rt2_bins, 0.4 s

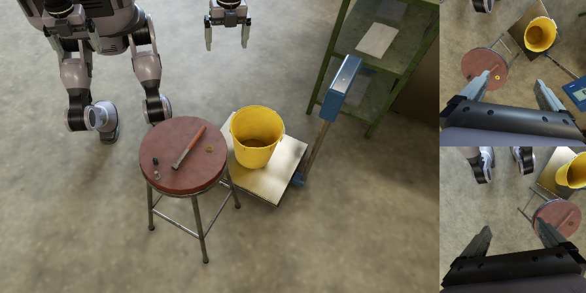R 340 29 866, 0 0 -100, 0 100 0, 94. L 362 443 853, 8 -5 -100, -2 100 -6, 94. Camera 1127 317 1469, -55 7 -83, 14 99 -1

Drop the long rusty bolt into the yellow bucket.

0 128 128 128 128 128 128 0 144 142 102 111 107 118 0
